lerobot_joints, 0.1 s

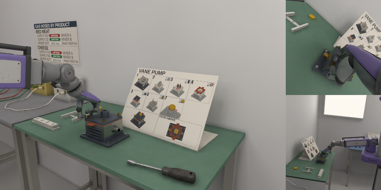R joints -14 80 24 -5 -45 8, 638 147 911, -2 -1 -100, 99 14 -2, 3, tips 17 32 104, 18 64 105, 7 36 86, -8 31 78, -18 32 70. Torso joints 699. Base. Camera 194 -651 1235, 67 70 -25, 72 -69 -1
{"j1.pos": -13.7, "j2.pos": 80.3, "j3.pos": 24.0, "j4.pos": -5.0, "j5.pos": -44.6, "j6.pos": 7.8, "grip.pos": 4, "thumb_x.pos": 17.2, "thumb_y.pos": 31.7, "thumb_z.pos": 103.9, "index_x.pos": 18.0, "index_y.pos": 64.2, "index_z.pos": 104.7, "middle_x.pos": 6.6, "middle_y.pos": 36.0, "middle_z.pos": 86.2, "ring_x.pos": -8.4, "ring_y.pos": 31.0, "ring_z.pos": 78.0, "little_x.pos": -18.4, "little_y.pos": 32.0, "little_z.pos": 70.4, "t1.pos": 699.5, "forward.pos": 0.0, "left.pos": 0.0, "turn_left.pos": 0.0}

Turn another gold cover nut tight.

{"j1.pos": -7.8, "j2.pos": 80.5, "j3.pos": 39.5, "j4.pos": 21.7, "j5.pos": -49.0, "j6.pos": -37.7, "grip.pos": 4, "thumb_x.pos": 17.2, "thumb_y.pos": 31.6, "thumb_z.pos": 103.9, "index_x.pos": 17.4, "index_y.pos": 64.6, "index_z.pos": 105.0, "middle_x.pos": 6.3, "middle_y.pos": 36.2, "middle_z.pos": 86.8, "ring_x.pos": -8.5, "ring_y.pos": 30.3, "ring_z.pos": 76.9, "little_x.pos": -18.2, "little_y.pos": 32.0, "little_z.pos": 70.9, "t1.pos": 699.5, "forward.pos": -0.1, "left.pos": 0.1, "turn_left.pos": 0.0}
